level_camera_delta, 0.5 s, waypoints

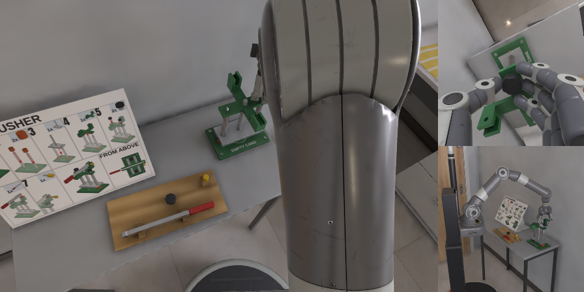R 174 577 518, 0 100 0, -7 0 -100, 28, tips 0 -25 176, 30 16 176, 0 26 178, -30 17 176. Base. Camera 804, 6 87 49, 100 -7 0

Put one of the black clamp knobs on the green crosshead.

R500501500500503500513t500492500i500509500m500507500r500509500 B500500500
